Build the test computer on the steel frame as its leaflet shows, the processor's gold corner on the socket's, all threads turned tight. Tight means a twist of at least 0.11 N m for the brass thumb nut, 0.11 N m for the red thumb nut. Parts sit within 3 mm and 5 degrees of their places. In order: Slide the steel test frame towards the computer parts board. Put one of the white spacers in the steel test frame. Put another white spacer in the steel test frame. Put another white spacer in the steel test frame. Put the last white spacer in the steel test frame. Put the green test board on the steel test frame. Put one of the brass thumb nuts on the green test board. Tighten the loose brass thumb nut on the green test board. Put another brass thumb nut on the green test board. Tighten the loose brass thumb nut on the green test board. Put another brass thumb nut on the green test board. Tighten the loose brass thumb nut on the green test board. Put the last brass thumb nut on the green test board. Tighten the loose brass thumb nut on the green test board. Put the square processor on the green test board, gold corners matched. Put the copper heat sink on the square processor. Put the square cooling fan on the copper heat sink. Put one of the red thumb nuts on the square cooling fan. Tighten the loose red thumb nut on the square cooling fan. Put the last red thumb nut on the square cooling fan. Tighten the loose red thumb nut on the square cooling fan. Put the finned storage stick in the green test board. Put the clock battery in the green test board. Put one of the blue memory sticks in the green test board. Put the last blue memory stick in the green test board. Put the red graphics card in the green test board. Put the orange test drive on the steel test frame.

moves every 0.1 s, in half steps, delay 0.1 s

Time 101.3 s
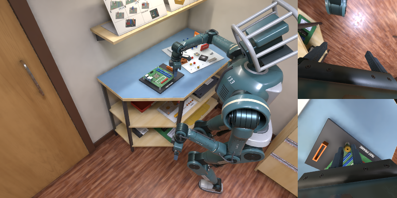C547 R541715505501600500523500403023e603664546 L538762384501600500469501405110e605733364

hold
hold
R500500500500524500485
R500500500500552500500
R500500500500586500500
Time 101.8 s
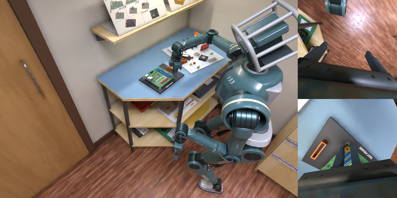C547 R541715505500600500509500400016e603664546 L538762384501600500469501405110e605733364

R500500500500608500500
R500500500500622500500
R500500500500624500500
R500500500500626500500e502498502
R500500500500624500500
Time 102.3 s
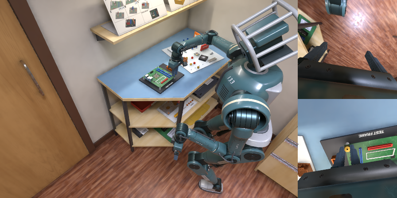C547 R541715505501600500425501433016e603665546 L538762384501600500469501405110e605733364

R500500500500624500500
R500500500500626500500
R500500500500626500500
R500500500500624500500
R500500500500624500500
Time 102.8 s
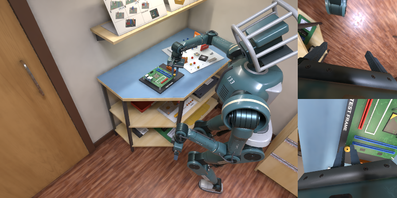C547 R541715505501600500412501547016e603666546 L538762384501600500469501405110e605733364

R500500500500626500500e500498500
R500500500500626500500
R500500500502624500500
R500500502502624500500
R500500502500624502500
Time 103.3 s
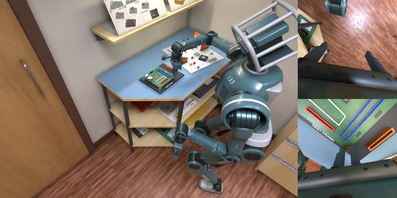C547 R541715505501600500503500600016e603667546 L538762384501600500469501405110e605733364

R500500502500626502500
R500500500500626500500
R500500500500626500500
R500500502502626500500e498496500
R500500502500624500500
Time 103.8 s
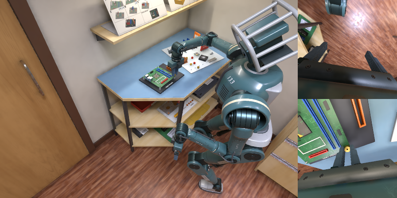C547 R541715505500600500591499541016e603668546 L538762384501600500469501405110e605733364

R500500500500624500500
R500500500500616500500
R500500500500604500500
R500500500500564500500
R500500500500526500500
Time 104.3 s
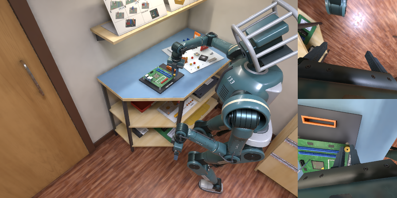C547 R541715505501600500588500453016e603669546 L538762384501600500469501405110e605733364

hold
hold
R500500500500476500510
R500500500500448500508
R500500500500416500500
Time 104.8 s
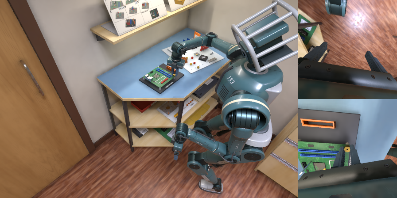C547 R541715505501600500594499466025e603669546 L538762384501600500469501405110e605733364

R500500500500392500500
R498500500500378500500
R500500500500378500500
R500500500500378500500e498490500
R500500500500378498500
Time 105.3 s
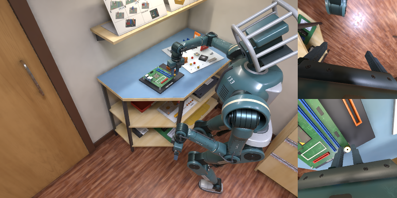C547 R541715505500600500577500563024e603668546 L538762384501600500469501405110e605733364

R500500500500378498500
R500500500500378500500
R500500500500376500500
R500500500500376500500
R500500500500376500500
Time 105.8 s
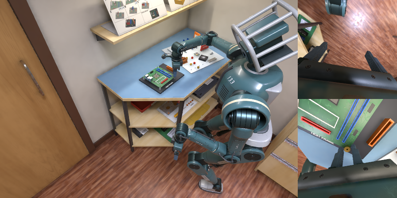C547 R541715505501600501479500598024e603667546 L538762384501600500469501405110e605733364

R500500500500378500500e504490504
R500500500500376500500
R500500500500376500500
R500500500500378498500
R500500500500378498500
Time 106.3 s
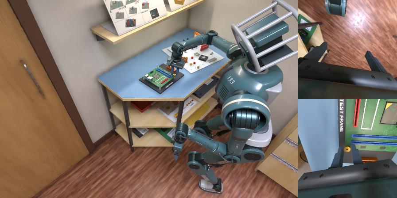C547 R541715505500600500403500526024e603666546 L538762384501600500469501405110e605733364

R500500500500376500500
R500500500500376500500
R500500500500376500500
R500500500500378498500
R500500500500378498500e500490502
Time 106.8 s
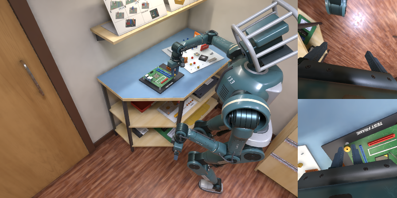C547 R541715505500600500425500433024e603665546 L538762384501600500469501405110e605733364

R500500500500378500500
R500500500500378500500
R500500500500386500500
R500500500500426500500
R500500500500470500500
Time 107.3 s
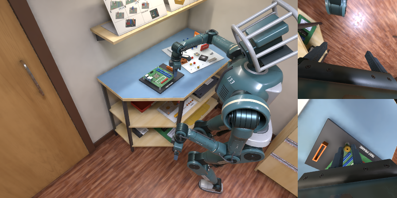C547 R541715505500600500523500403024e603664546 L538762384501600500469501405110e605733364

hold
hold
R500500500500524500485
R500500500500550500500
R500500500500584500500
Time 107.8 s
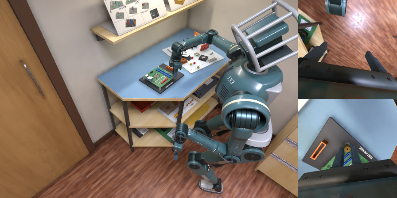C547 R541715505500600500514500401017e603664546 L538762384501600500469501405110e605733364

R500500502500608500500
R500500500500622500500
R500500500500626500500e500498500
R500500500500624500500
R500500500500624500500
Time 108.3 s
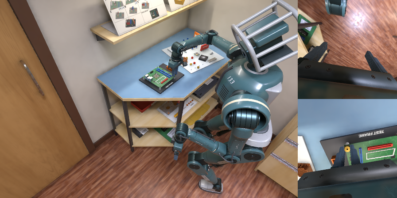C547 R541715505501600500418501442016e603665546 L538762384501600500469501405110e605733364

R500500500500624500500
R500500500500624500500
R500500500500624500500
R500500500502626500500
R500500500502626500500e498496500
